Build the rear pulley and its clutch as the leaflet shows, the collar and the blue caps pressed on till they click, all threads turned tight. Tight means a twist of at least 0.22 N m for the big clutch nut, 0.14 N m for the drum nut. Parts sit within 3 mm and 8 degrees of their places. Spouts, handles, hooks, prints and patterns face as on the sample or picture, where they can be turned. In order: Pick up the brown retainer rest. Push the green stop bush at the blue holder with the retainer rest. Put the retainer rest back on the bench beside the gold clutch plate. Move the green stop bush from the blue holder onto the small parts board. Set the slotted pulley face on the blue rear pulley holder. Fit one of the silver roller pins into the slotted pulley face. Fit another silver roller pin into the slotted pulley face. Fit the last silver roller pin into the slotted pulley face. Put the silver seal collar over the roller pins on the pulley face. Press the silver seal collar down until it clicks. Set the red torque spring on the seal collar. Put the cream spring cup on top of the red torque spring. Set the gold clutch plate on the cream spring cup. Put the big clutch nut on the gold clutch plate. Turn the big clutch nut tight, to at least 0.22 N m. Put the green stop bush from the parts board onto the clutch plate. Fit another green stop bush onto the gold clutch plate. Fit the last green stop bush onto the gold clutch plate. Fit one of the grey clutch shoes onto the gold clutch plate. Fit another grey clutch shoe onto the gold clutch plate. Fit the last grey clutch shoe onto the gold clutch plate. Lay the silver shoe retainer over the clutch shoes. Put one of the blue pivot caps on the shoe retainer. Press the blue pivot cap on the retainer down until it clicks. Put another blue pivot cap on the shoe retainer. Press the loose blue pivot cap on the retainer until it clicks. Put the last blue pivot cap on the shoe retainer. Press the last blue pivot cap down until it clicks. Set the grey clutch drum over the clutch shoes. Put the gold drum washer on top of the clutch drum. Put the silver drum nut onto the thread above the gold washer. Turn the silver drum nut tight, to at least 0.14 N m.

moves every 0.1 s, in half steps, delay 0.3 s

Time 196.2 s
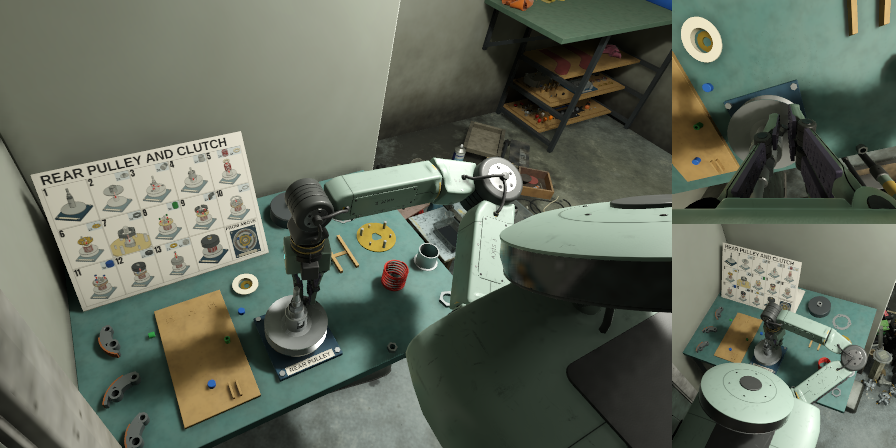C546 R498692387500600500598500518010e584637415

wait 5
R499500498
R497500495
R496500493
R494500492
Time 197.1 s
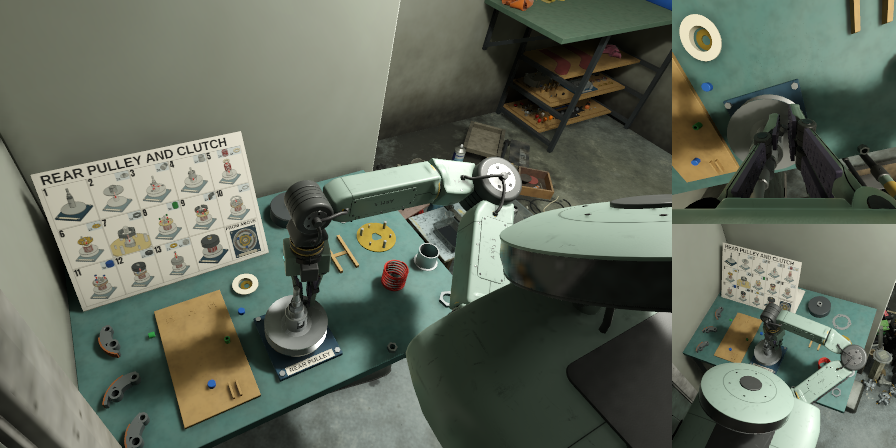C546 R498692387500600500598500518010e584637415

R495500490
R494500492
R496500493
R497500495
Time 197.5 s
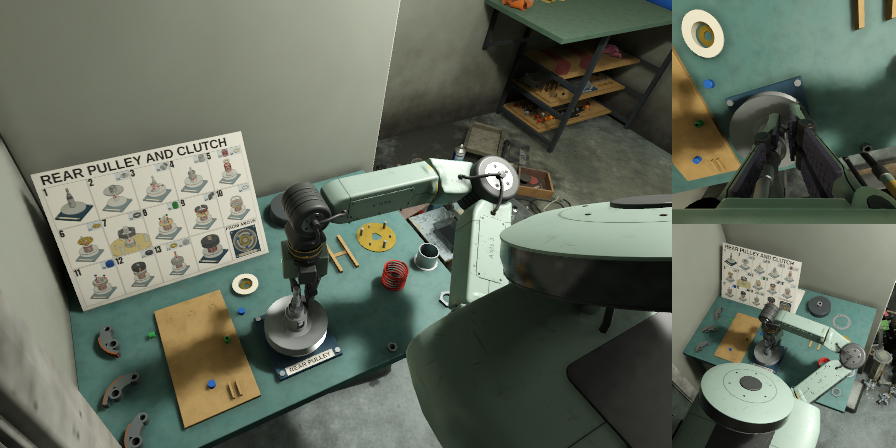C546 R497692385500600500598500518010e582636415

hold
R499500498
hold
hold
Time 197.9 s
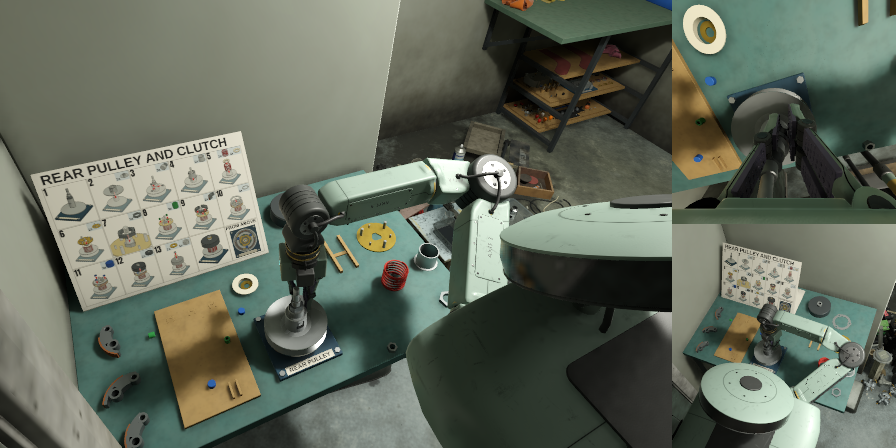C546 R496692384500600500598500518010e581636415

R498500499500500500495
R498500499500500500495
R498500499500500500495
hold
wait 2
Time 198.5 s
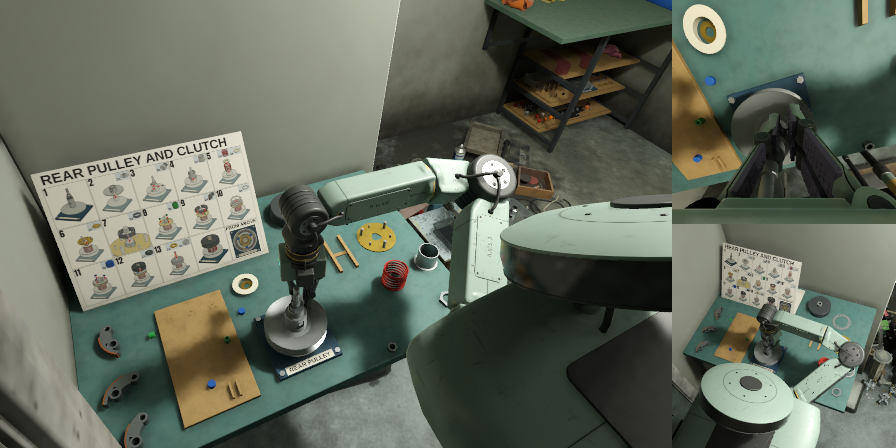C546 R496692384500600501598500519010e581636415

R499500498
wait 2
R501500496
hold
R501500496498500499500
R504500495
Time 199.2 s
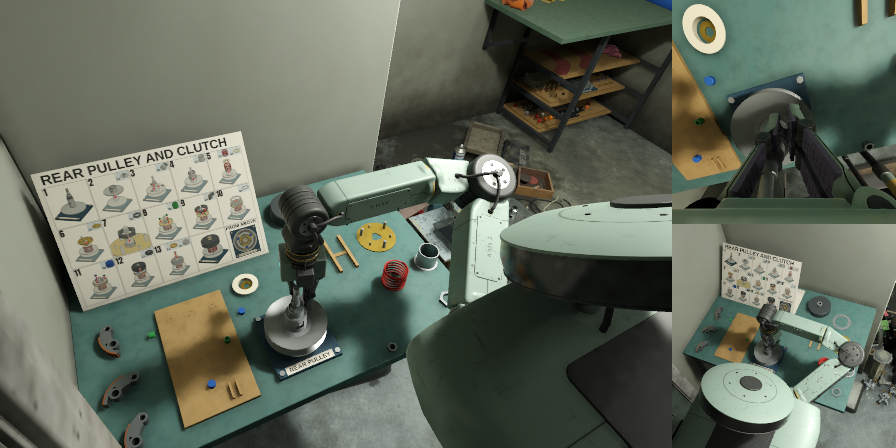C546 R496692384500600501598499519009e581636415

hold
R504500495
R504500493
hold
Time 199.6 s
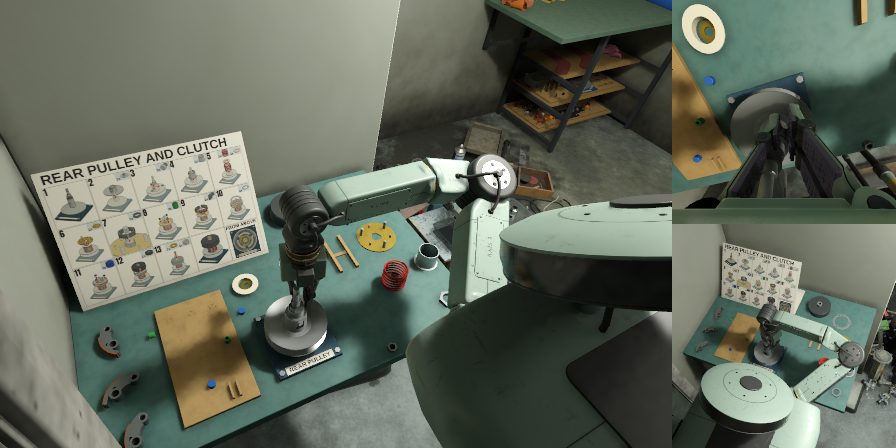C546 R497692384500600501598500518009e581636415

R506500494
hold
hold
hold
hold
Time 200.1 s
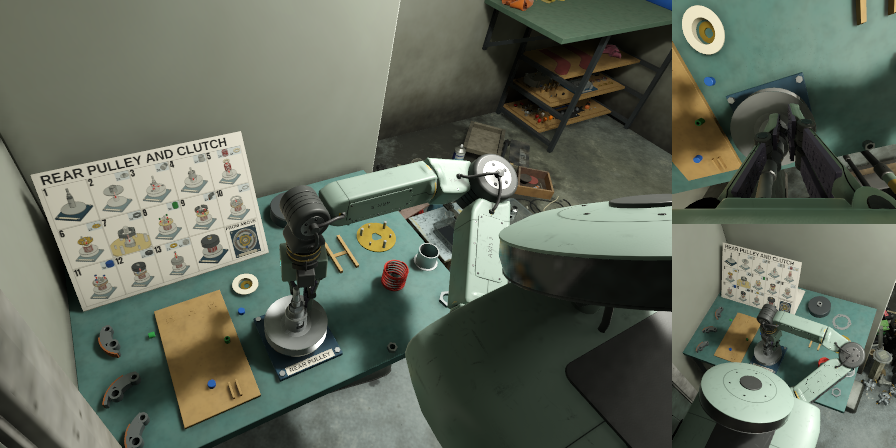C546 R497692384500600501598500518009e582636415

R500500494498500499495
R499498498
R499500504
R497498510499498502500
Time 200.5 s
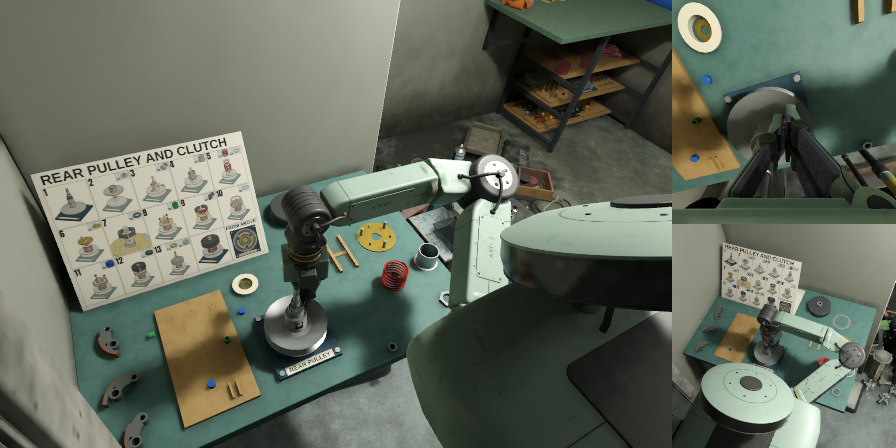C546 R498692384501600500598499518000e582636415

R498498512
R499500510500498500500
hold
hold
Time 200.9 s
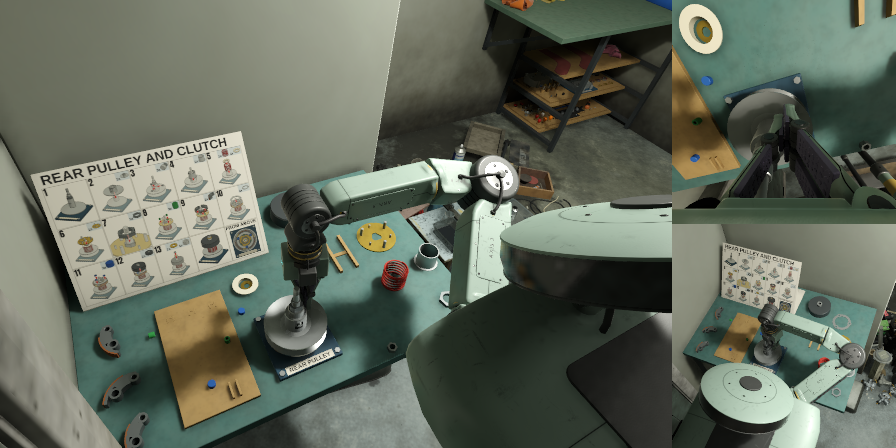C546 R497692385500600500598500519000e583636415

R500500506
R502500513
R502500515499498502500
R498500514499492502540
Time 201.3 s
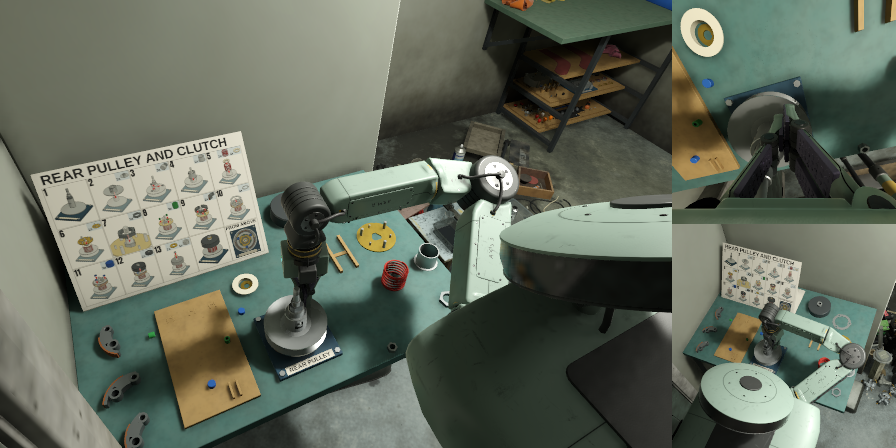C546 R497692386501600500598499520000e583637415

R489500507500482500540
R479502500500474500540
R476502495500470500540
R479502494500470500540
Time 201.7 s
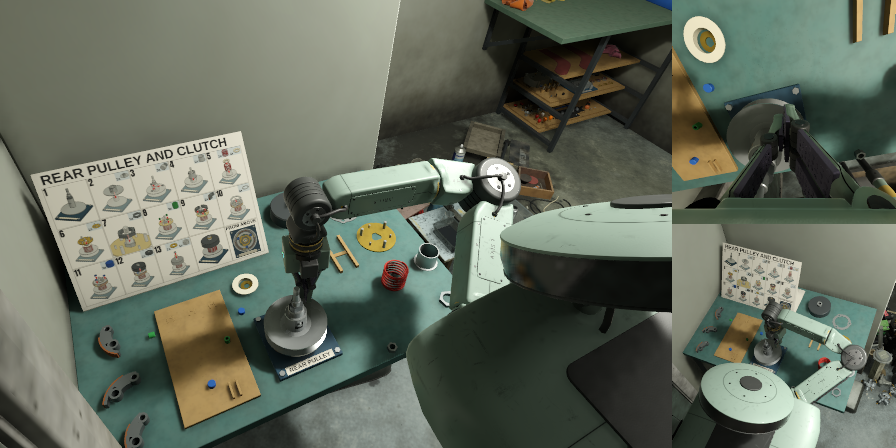C546 R497692389500600500596500527004e583638415

R477502493502468501538
R477502493502468501500
R480500490500468500500
R481500488500466500500
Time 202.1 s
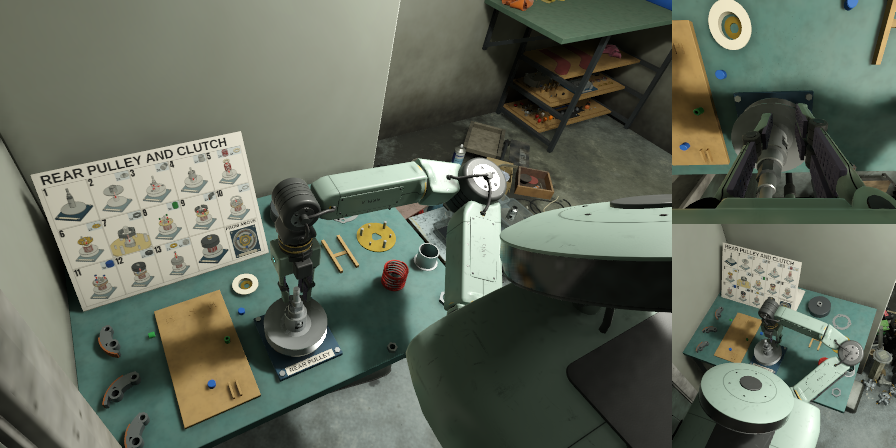C546 R491692388500600500587500549038e576640417

R479500485500466500500
R481500486500468500500
R485500489499472502500
R488500492499478502500
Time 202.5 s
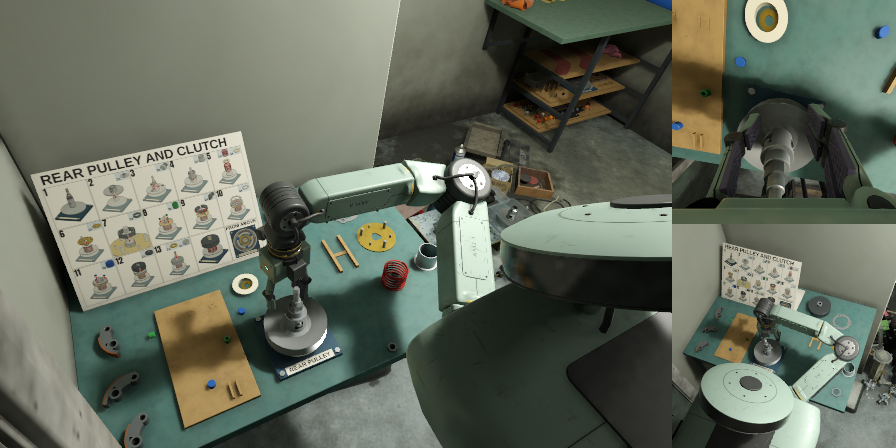C546 R487692385500600500572500569058e570642418

hold
R499500498500498500500
hold
R500500500
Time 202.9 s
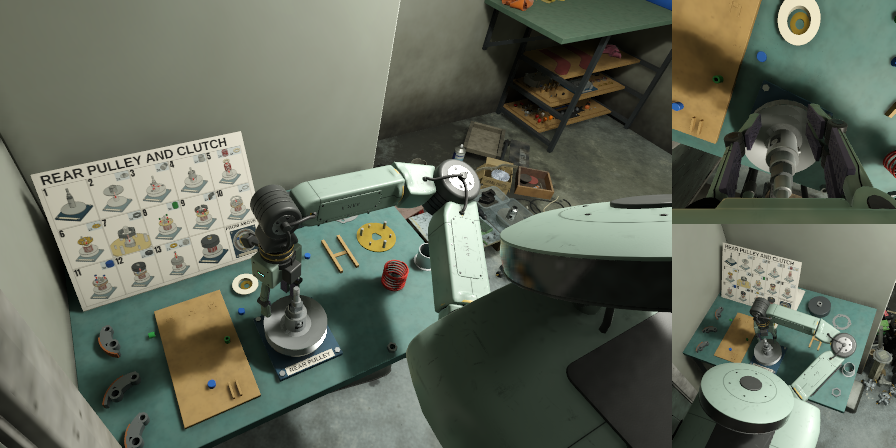C546 R484692383500600500560500580058e567644419

hold
hold
hold
R498500499
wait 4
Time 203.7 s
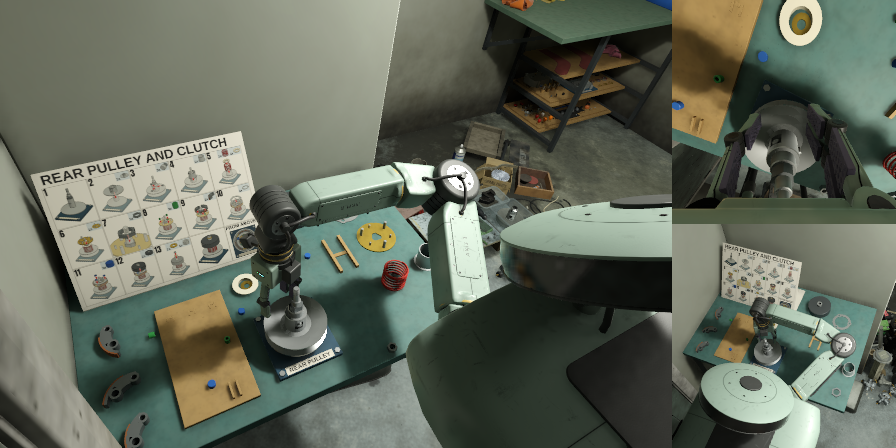C546 R484692383500600500560500580058e566643419

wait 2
R507500496
R516500490
R524500482e513504500
R530500478e515502498
R532500476e518498497
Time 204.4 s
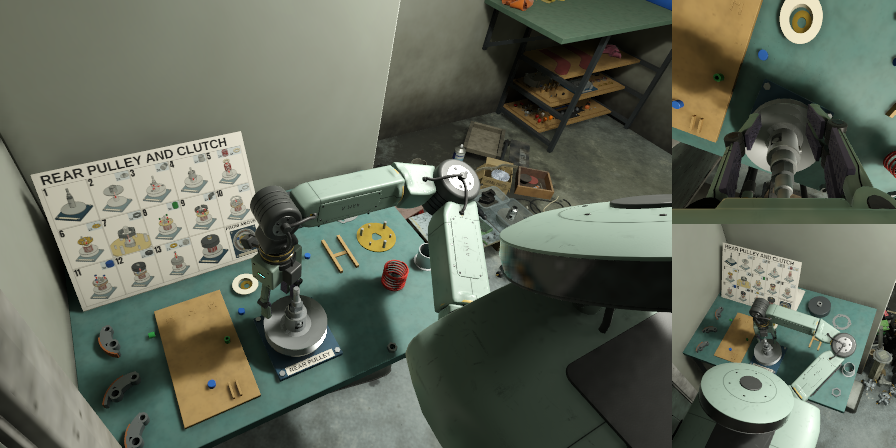C546 R486692382500600500560500580058e568643419

R532500476e518500497
R527500479
R521500486
R511500493501498498500
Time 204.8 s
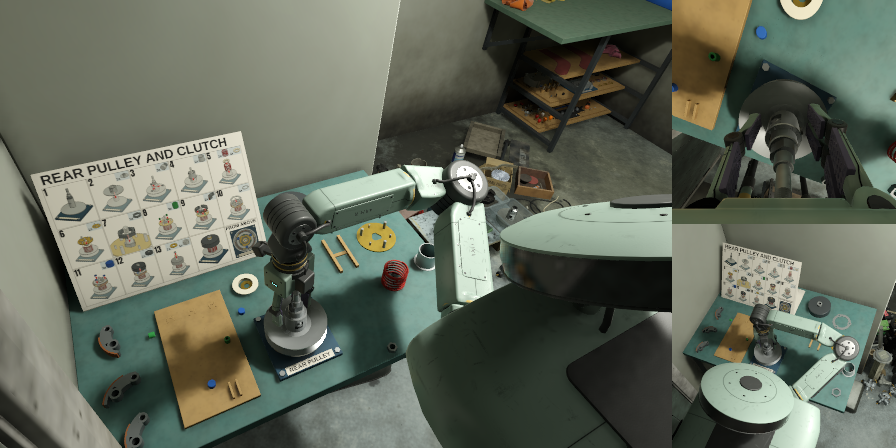C546 R492692377500600500560500580058e572644419

R503500497
hold
hold
R500500500498500499480
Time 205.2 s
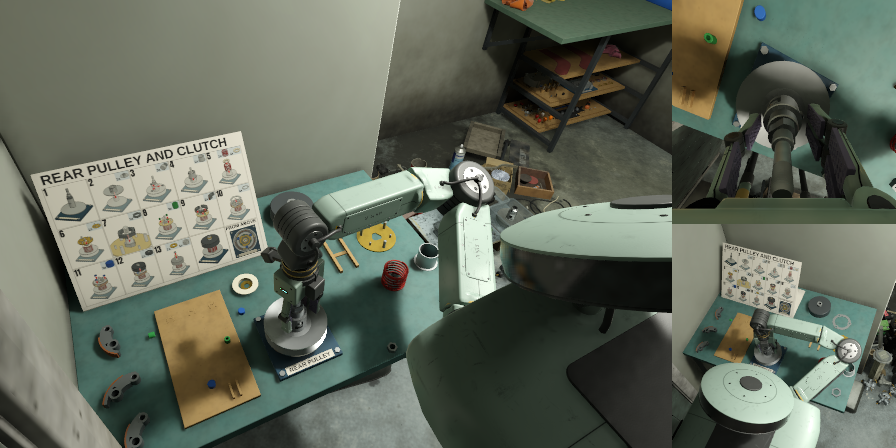C546 R495692375500600501559499580058e573643419

hold
hold
hold
hold
hold
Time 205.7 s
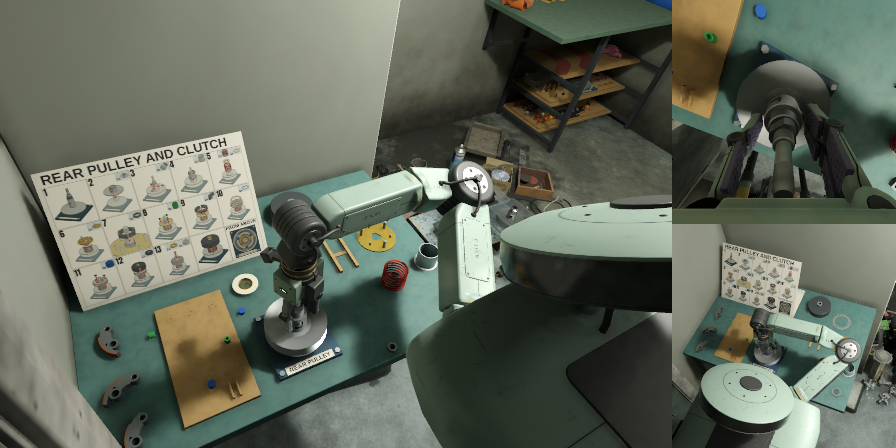C546 R495692375500600500559500580047e573644419

R500500500500498500493
R500500500500496500504
R500500500500492500500
R500500500500490500500
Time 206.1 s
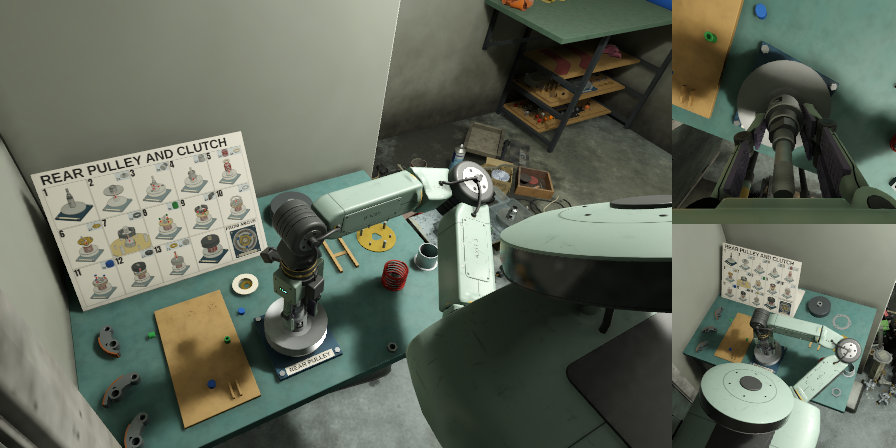C546 R495692375500600500559500581043e573644419

R500500500502492501500
hold
R500500500500500500515
hold
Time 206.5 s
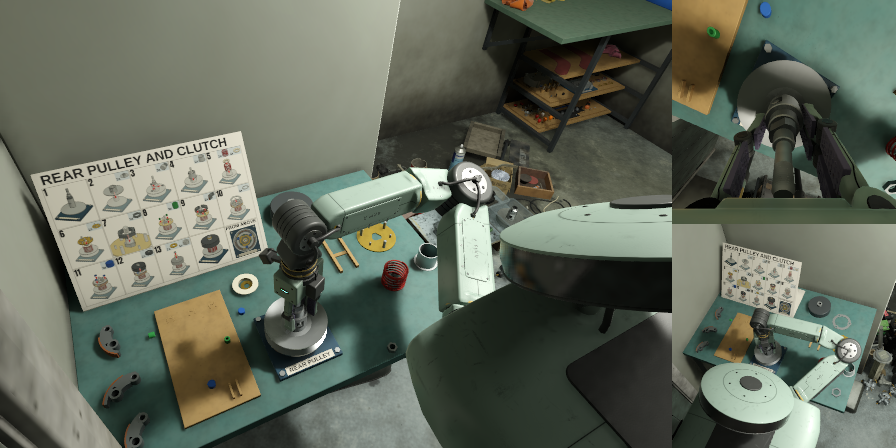C546 R495692375500600500554500584043e573644419

hold
hold
hold
hold
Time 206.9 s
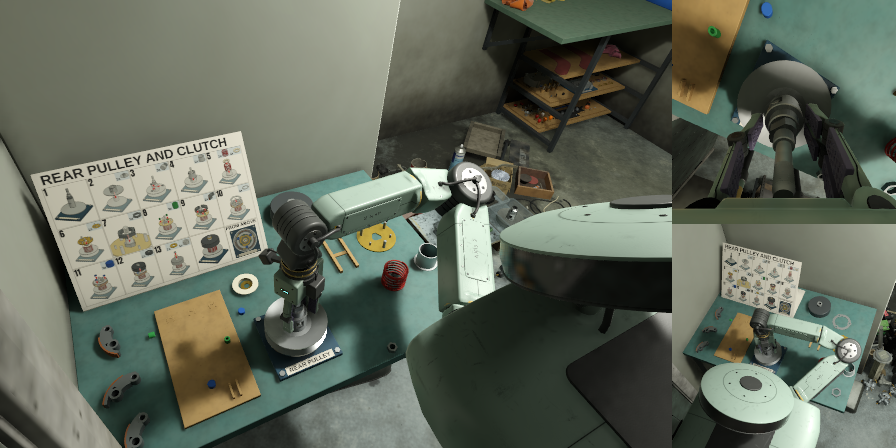C546 R495692375500600500554500584058e573644419

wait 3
R500488500
R500472500
R500448500
R500430500
R500418500
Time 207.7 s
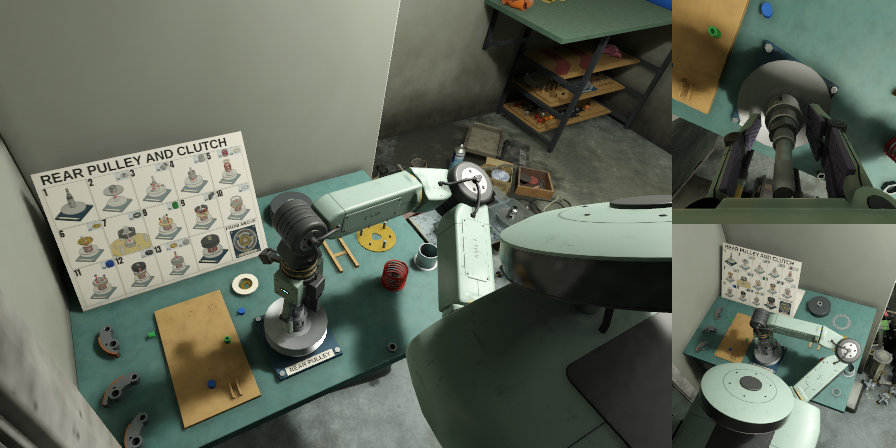C546 R495690375500600500554500584058e573643418

R502416501
R514428510e505478491
R527448521500498500506
R549476538
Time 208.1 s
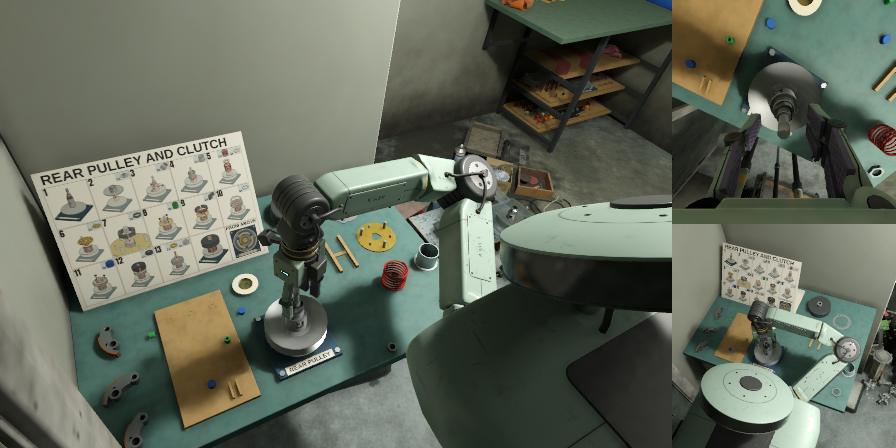C546 R495674375500600500554500584058e573635416

R568500550500498500500e590510486
R579518558e614502470
R580528558501498498500e614506462
R579532558501496498500e608510456
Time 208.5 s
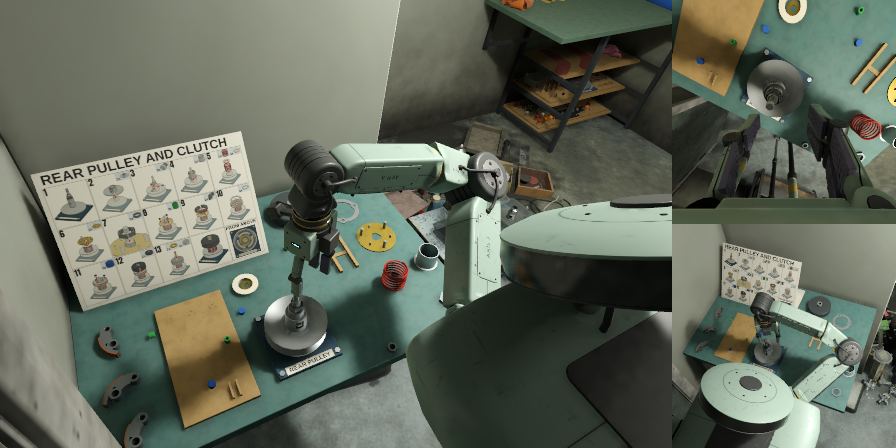C546 R506666383500600500553500585064e585636414

R581534563e607508445
R580534560500498500500e597508442
R580534558500498500500e588506437
R580532558501498498500e576514442
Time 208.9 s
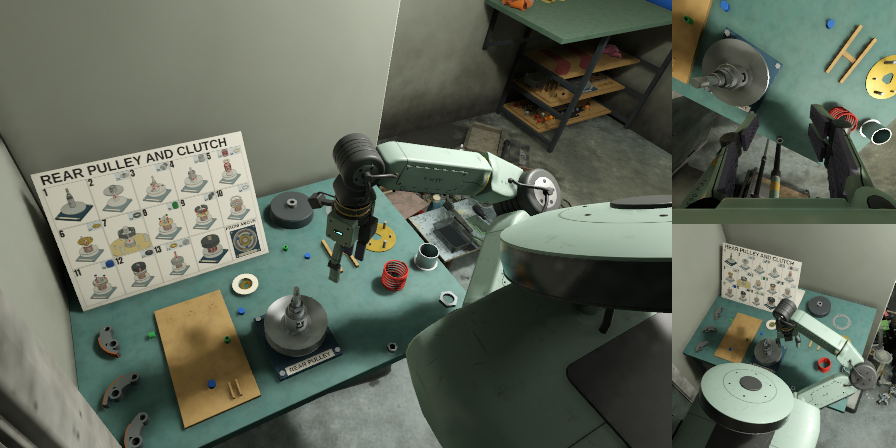C546 R521672394500600500551500586065e610638404

R580532558501496498500e564510440
R580534560e557512442
R580534560502498501500e550502440
R580532560502498501500e543510448
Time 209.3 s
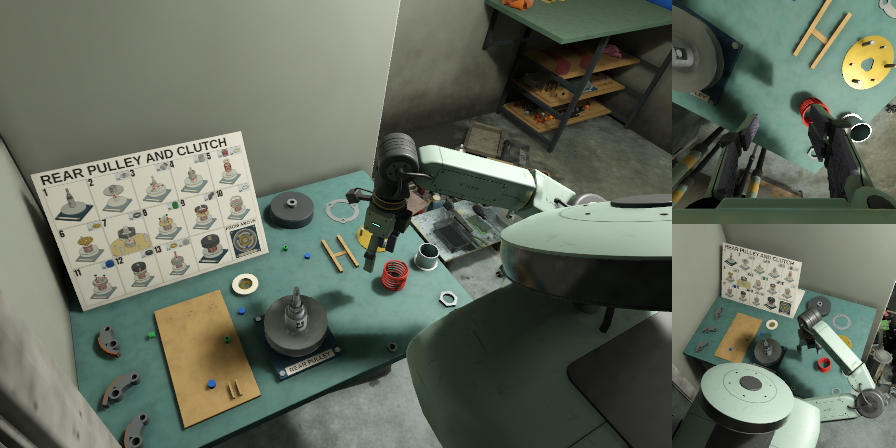C546 R539679407500600499550501587064e627641391

R578530559502498499500
R577532557
R570530553501498498500e523504467
R552522541e513484472
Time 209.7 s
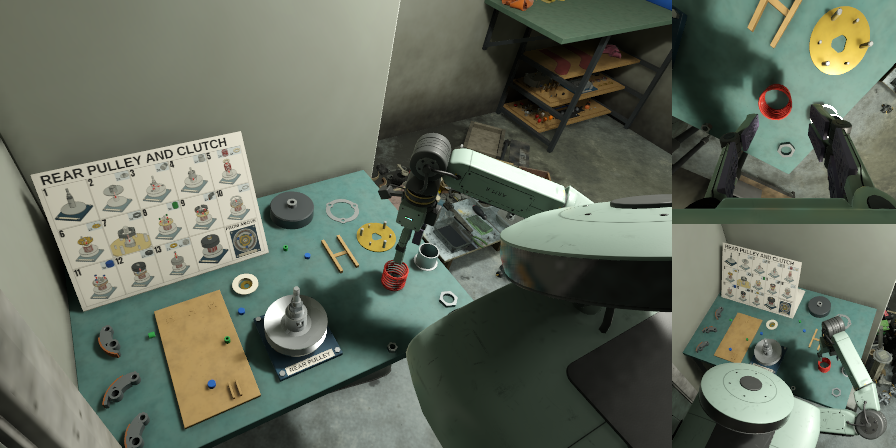C546 R557686420499600500548501588064e637645380

R532512525502498499500e507494485
R513506512
hold
R498500499500500500500
